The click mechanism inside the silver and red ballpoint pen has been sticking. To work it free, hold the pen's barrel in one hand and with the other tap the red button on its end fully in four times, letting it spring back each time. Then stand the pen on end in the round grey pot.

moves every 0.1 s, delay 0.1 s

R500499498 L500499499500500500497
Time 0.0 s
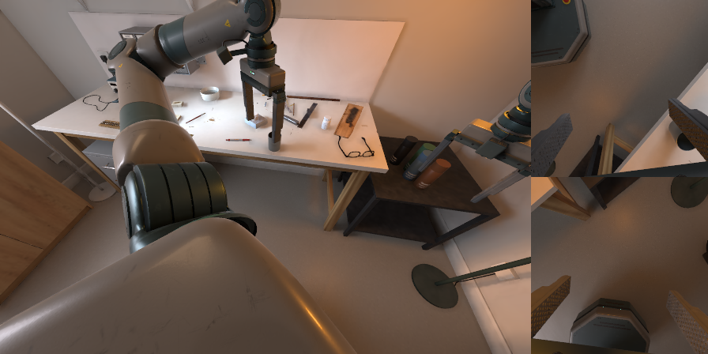C550 R634603329500600500556500417128e625544244 L499579364500600500444500583128e419540374

L495502506500492500500
L489506517500479500496
L480512531500461500500
L473516544500446500495
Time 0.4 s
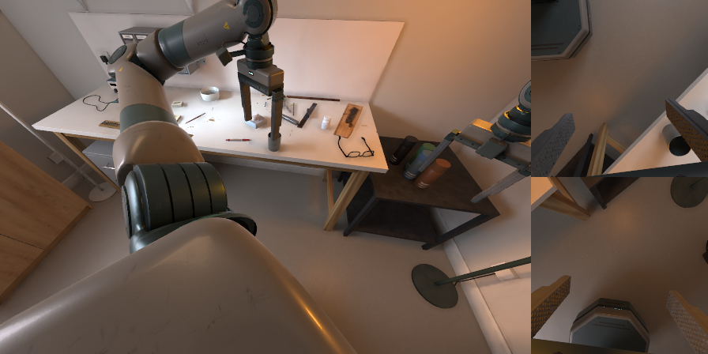C550 R634603329500600500556500417128e624544244 L497580368500600500433500574121e418542374

L468520550500437500500
L467522552501432500495
L468522551501431501500
L469522549501431501496
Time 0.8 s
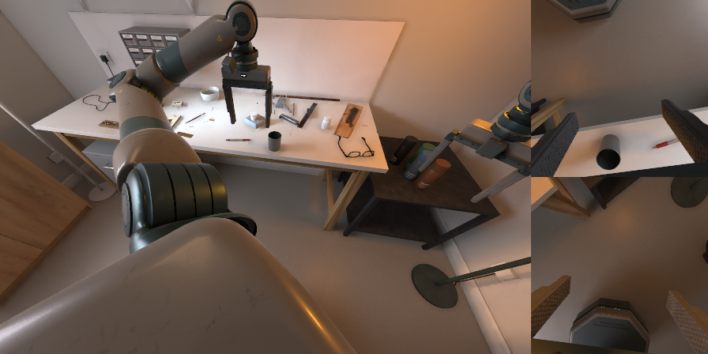C550 R634603329500600500556500417128e625544244 L487587384501600499401501512111e412555370

L471521547501431501500
L472521545501431501495
L473521543501431501500
L475522541501431501495e496508496
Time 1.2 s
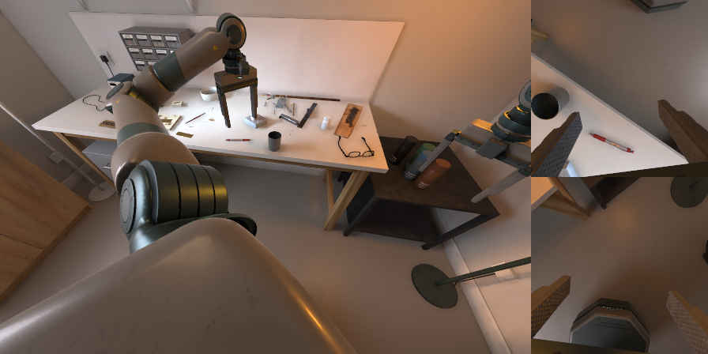C550 R634603329500600500556500417128e625544244 L477595400500600498422499437102e408561366

L476522538502431501500e496508496
L478521536502431501496e499508498
L479521534502431500500
L481521532501431500495
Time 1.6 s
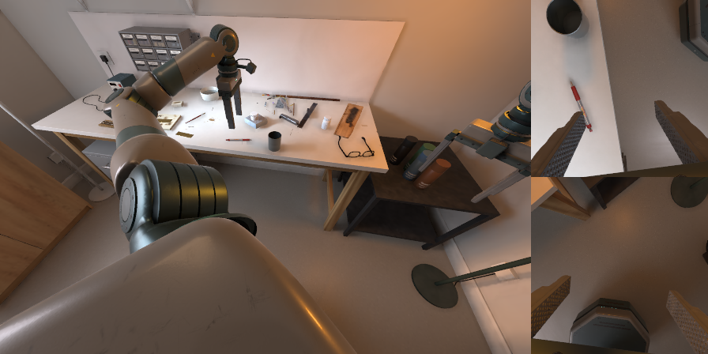C550 R634603329500600500556500417128e625544244 L469604415500600499502499400093e406565365

L482521530501430500500
L483521527501431501495e502497502
L484521525501431501500e503501502
L486521523501431501495e504500503
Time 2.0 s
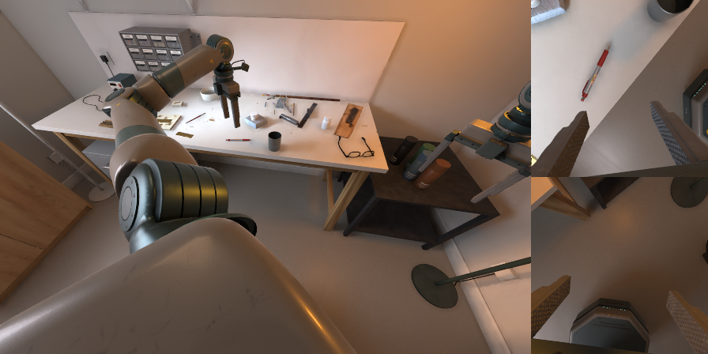C550 R634603329500600500556500417128e625544244 L464611424500600499566499425083e406564364

L487521521501431500500e503500502
L488521519501431500496e503497503
L490521516501431500500e503497503
L491521514501431501495e503498502
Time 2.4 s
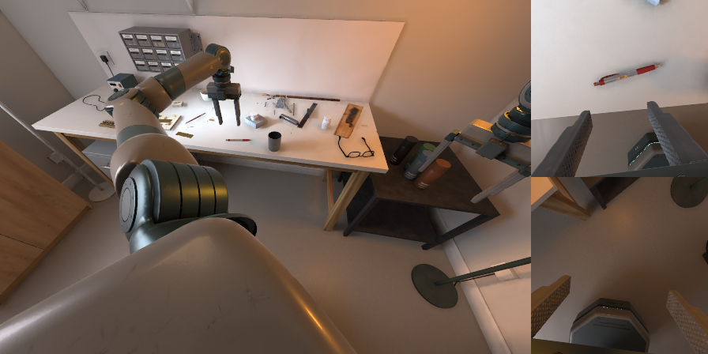C550 R634602329500600500556500417128e625544244 L459619432500600499600500506074e407564365

L492520511501431501500
L493521509501431501495
L495521507501431500500e503496503
L496521505501431500500e503500502
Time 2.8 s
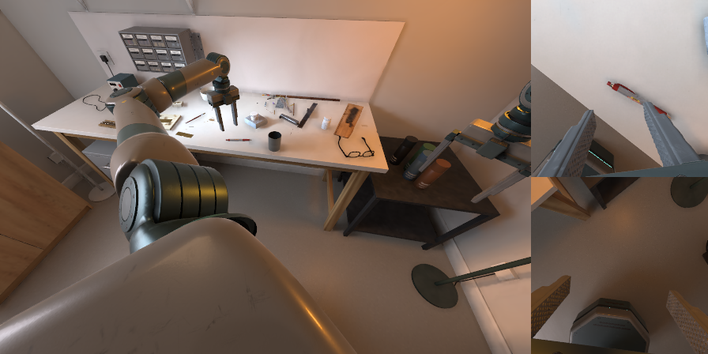C550 R634603329500600500556500417128e625544244 L457627436500600499565501576064e408563366

L497518503501439500500e503496503
L498514501500451500500e502492502
L499509499500468500500e502489503
L500504499500483500497
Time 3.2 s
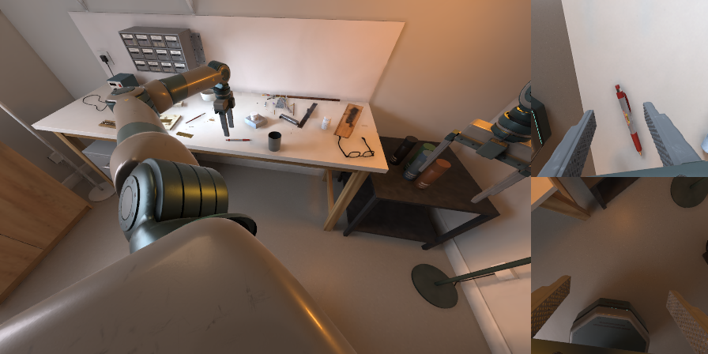C550 R634603329500600500556500417128e625544244 L456633437500600500509500600064e408562366

L500500499501493500497
hold
hold
hold
